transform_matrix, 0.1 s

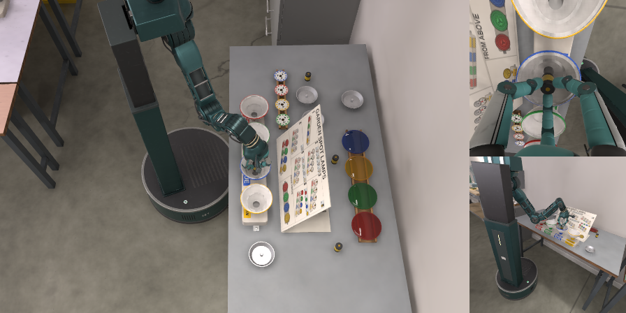R 213 -445 147, 1 -1 -100, -71 71 -2, 21, tips 0 -18 152, 16 9 152, -18 10 152. Base. Camera -110 -1200 1741, 14 45 -88, 94 -35 -3
matrix: -0.707 -0.707 0.014 0.213 -0.707 0.707 -0.014 -0.445 0.000 -0.020 -1.000 0.147; gripper: 0.021; thumb: 0.000 -0.018 0.152; index: 0.016 0.009 0.152; middle: -0.018 0.010 0.152
base: 0.000 0.000 0.000

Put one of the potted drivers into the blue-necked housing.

matrix: -0.707 -0.707 0.014 0.213 -0.707 0.707 -0.020 -0.445 0.004 -0.025 -1.000 0.124; gripper: 0.006; thumb: 0.000 -0.014 0.151; index: 0.011 0.006 0.150; middle: -0.013 0.006 0.150
